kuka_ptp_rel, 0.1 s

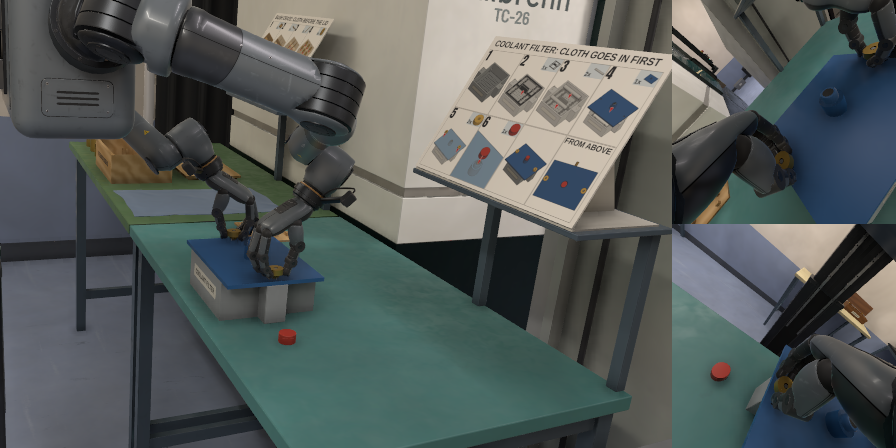R joints 69 34 -88 91 110 -83 -113, 412 -49 905, 1 -2 -100, -100 3 -1, 21, tips 17 28 123, 25 64 124, 6 67 125, -14 60 121. L joints 8 72 -60 129 2 -46 67, 409 188 902, 0 1 -100, -96 30 0, 20, tips 16 -28 123, 25 -64 124, 6 -65 124, -14 -60 121. Torso joints 785. Base. Camera -104 -1200 1366, 46 84 -28, 89 -45 10

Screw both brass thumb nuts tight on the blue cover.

R: PTP_REL {A1 -1.25, A2 2.83, A3 0.81, A4 2.43, A5 0.08, A6 4.80, A7 6.38}
R: GRIP(5.9)
L: PTP_REL {A1 6.39, A2 2.74, A3 -5.33, A4 -0.69, A5 8.32, A6 7.05, A7 -10.93}
L: GRIP(5.5)
